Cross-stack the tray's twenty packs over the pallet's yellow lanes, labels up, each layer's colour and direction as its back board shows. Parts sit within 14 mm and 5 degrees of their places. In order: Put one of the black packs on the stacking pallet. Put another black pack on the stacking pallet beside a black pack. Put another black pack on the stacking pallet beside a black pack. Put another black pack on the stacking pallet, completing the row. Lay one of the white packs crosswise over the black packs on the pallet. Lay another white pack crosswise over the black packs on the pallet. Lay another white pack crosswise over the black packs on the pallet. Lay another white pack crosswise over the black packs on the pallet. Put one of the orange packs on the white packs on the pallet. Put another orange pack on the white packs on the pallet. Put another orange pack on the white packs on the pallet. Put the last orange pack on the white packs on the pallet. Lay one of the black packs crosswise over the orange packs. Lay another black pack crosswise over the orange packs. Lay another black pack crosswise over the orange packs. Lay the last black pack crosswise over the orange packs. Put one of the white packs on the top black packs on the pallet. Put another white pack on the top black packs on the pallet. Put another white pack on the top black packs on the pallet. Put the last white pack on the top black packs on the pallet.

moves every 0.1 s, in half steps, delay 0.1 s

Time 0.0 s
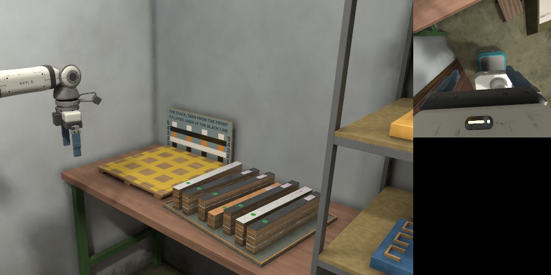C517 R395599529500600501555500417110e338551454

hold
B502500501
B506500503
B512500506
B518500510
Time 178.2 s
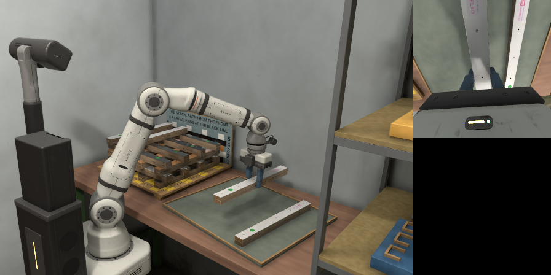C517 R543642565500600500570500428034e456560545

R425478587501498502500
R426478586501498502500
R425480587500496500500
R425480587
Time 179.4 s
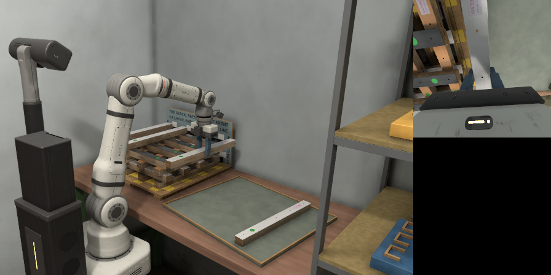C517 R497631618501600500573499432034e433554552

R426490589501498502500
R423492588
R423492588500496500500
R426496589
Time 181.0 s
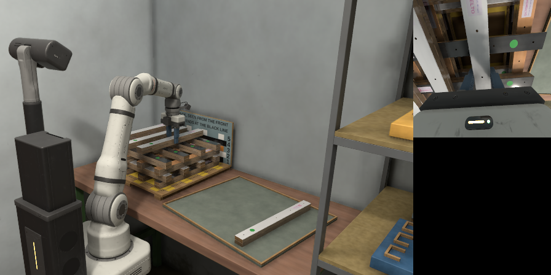C517 R463633657500600500575500434034e430558571

R500510500500498500518
hold
hold
hold
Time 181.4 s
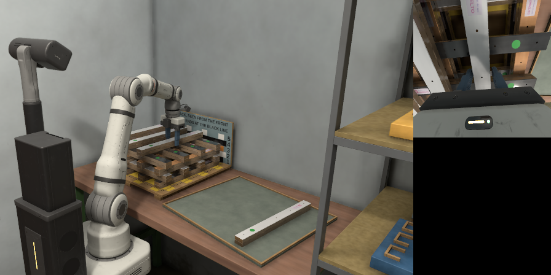C517 R463636657499600500575500434049e430558572

hold
hold
R500476500
R501454497
R510446486502502499500
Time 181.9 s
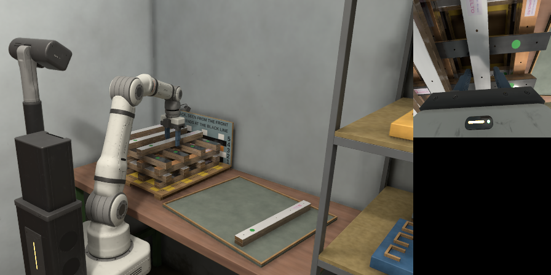C517 R463636657500600500576500434052e430558571

R524458471
R545472451500502500500
R561486431
R571496421500502500500
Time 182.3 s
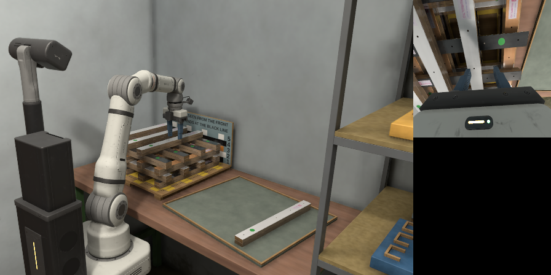C517 R468626651500600500575500434052e430557566

R575504416500504500500
R575510416
R575514416
R573516417499502498500
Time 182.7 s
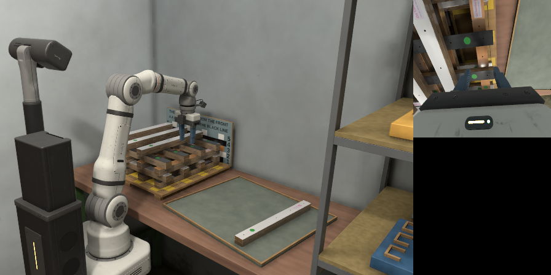C517 R482626635499600501574501432052e431554558

R574518418499504498500
R573520417
R573520417
R573520417500502500500
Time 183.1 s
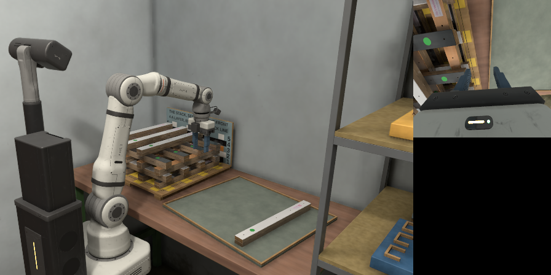C517 R495629620500600501572501431052e433554552

R574522418498504501500
R574526418
R572526419499502498500
R571526418499502498500
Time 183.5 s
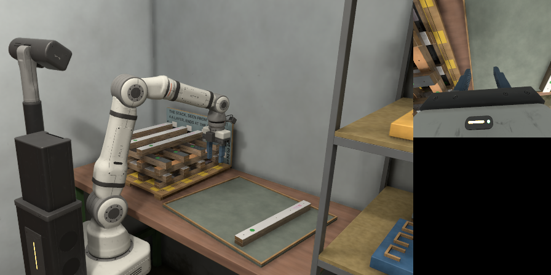C517 R510634603499600500571501430052e437554550

R572526419499504498500
R575528420
R572528419
R571528418500502500500
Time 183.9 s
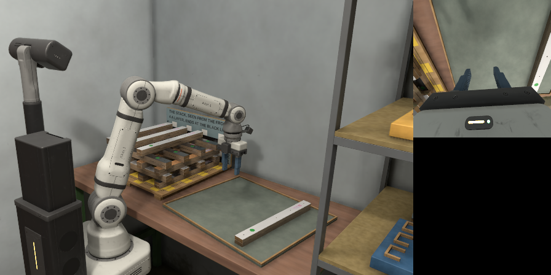C517 R527640584500600500570500428052e445556548

R572530419499504498500
R572532419499504498500
R571534421
R571536421500502500500
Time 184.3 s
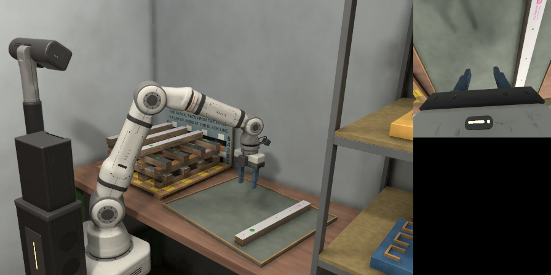C517 R541646567500600500568500427052e455559546

R571536421
R568538424499504498500
R564540429
R550540445
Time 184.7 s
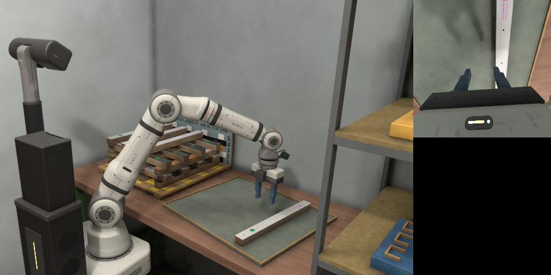C517 R556653551500600500567501426052e468565542

R534536460
R516522481
hold
R501500502500500500500
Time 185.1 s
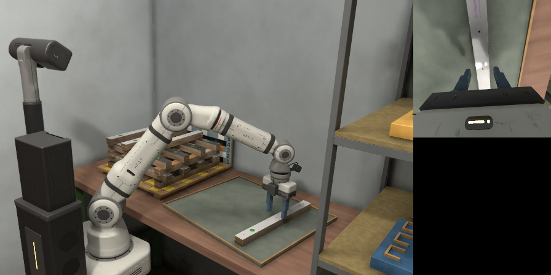C517 R563661542500600500567500425052e476570539

R498498501
hold
hold
hold
R501518502
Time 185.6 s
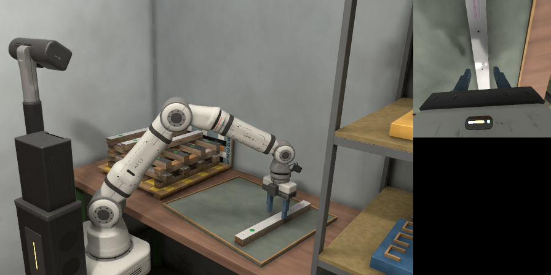C517 R563661542500600500567500425052e476570539

R503536501
R503544501
R500536500500500500460
R497522499500500500460
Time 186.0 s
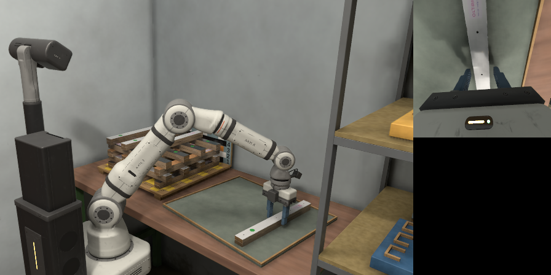C517 R564667542500600500567500425052e478572539

R500512500500500500460
R500504500500500500460
R500500500500500500461
hold
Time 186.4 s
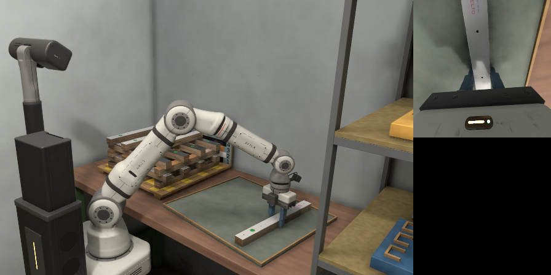C517 R564670542500600500567500425035e479573539

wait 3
R500478500
R498456501
R493440507
R485442517
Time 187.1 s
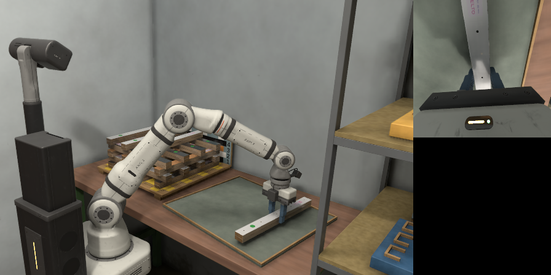C517 R563664542500600500567500425034e477572539

R469446538
R452450558500498500500
R440454573
R433458577500496500500
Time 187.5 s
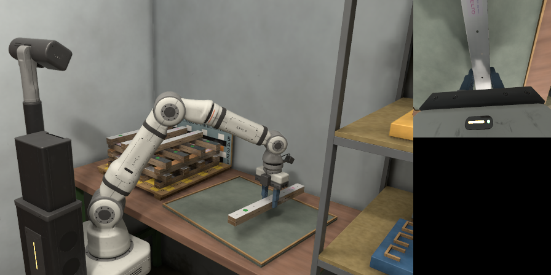C517 R558655549500600500567500426034e470566542

R432462580
R430464581500496500500
R430466581
R430466581501496502500
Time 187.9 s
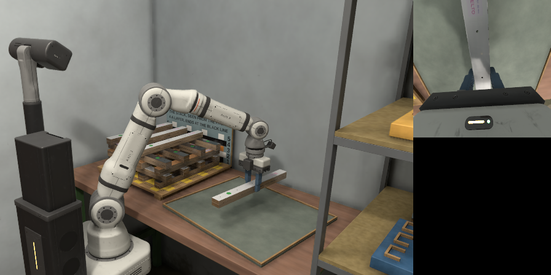C517 R543647568500600499569499428034e457560546

R431468583
R431472583
R431472583500496500500
R430472584
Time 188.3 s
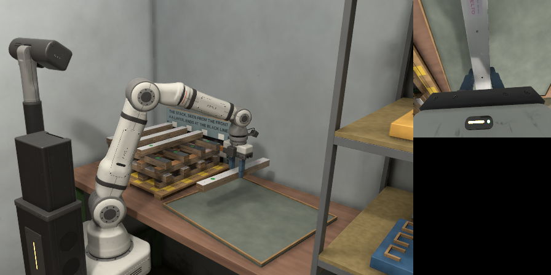C517 R529641585500600500570500428034e447557549

R430474584500496500500
R429476582
R431476583503496501500
R431476583
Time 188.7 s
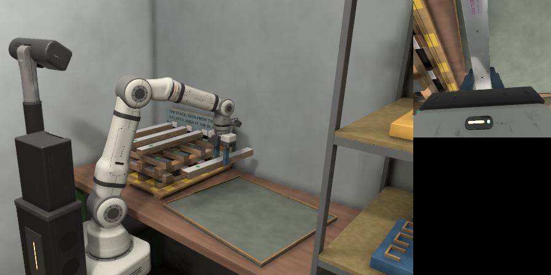C517 R514636602500600499572499430034e440555551

R430480584500496500500
R428482585
R429482587500496500500
R431484583
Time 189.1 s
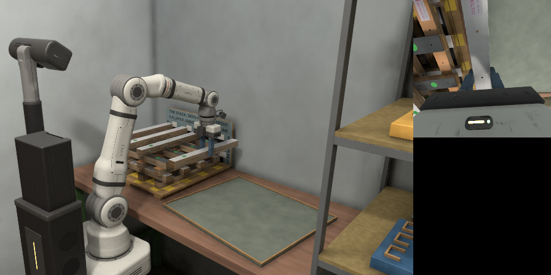C517 R500632619501600499573499432034e435554554

R433490582501496502500
R437496577
R450506560
R466512540
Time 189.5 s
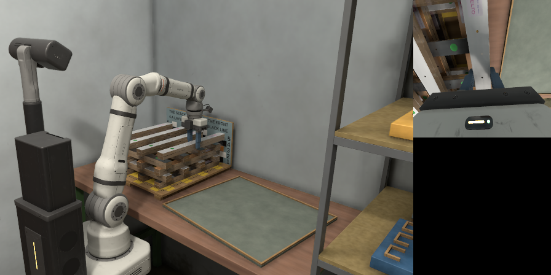C517 R487630636500600499575500433034e434555560

R484510519
R494502509500498500500
hold
hold
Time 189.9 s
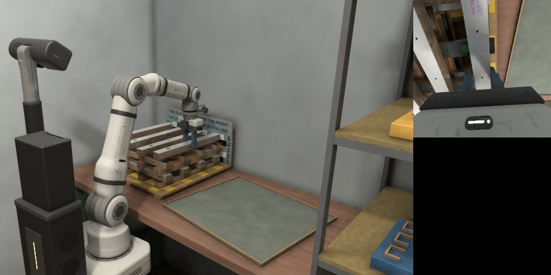C517 R483632639500600500575500434034e433556563

R501510497
R501520497
R499518498
R500510500500500500518
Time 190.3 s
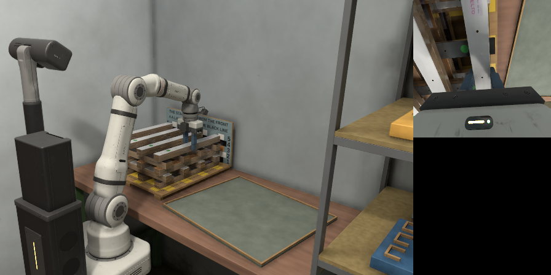C517 R483635639500600499575500434034e434556563

hold
hold
R500504500500500500500
hold
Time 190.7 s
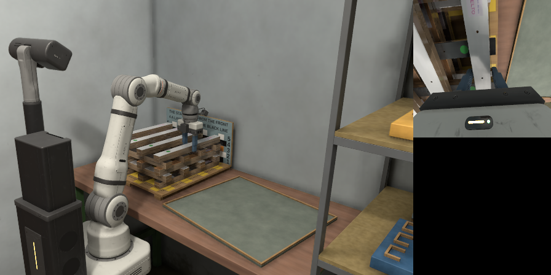C517 R483636639500600500575500434049e434556563

R500500500
hold
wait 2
R499476498500500500540
R499450498500500500540
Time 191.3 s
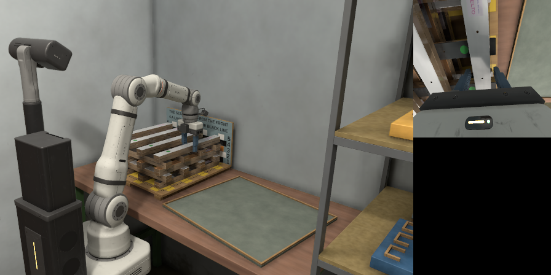C517 R483636639500600500575500434052e434556563

R498422497500500500540
R493408493500500500540
R483402480500500500538
R473404468
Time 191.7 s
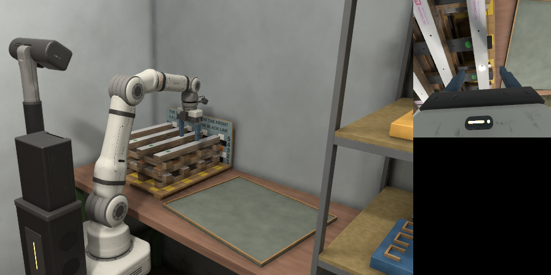C517 R483620638500600500575500434085e432555561

R463420455
R458438451
R460460454
R469476465
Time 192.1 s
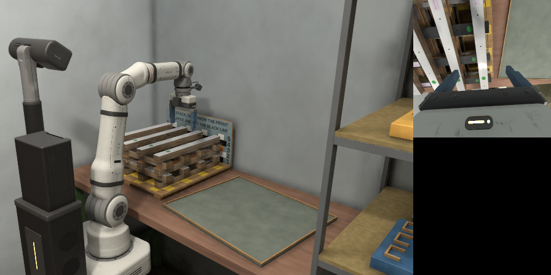C517 R475604629500600500575500434110e426553552

R484492482
hold
R500500500
hold
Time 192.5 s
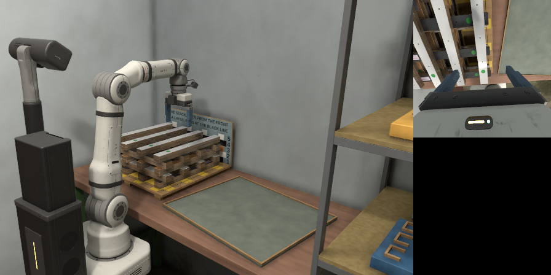C517 R472603626500600500575500434110e423552547

hold
hold
hold
hold
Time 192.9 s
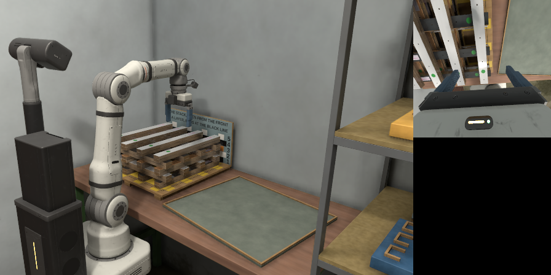C517 R472603626500600500575500434110e423552547

hold
hold
hold
hold
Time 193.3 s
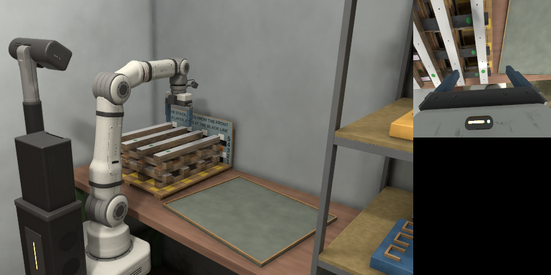C517 R472603626500600500575500434110e423552547

done
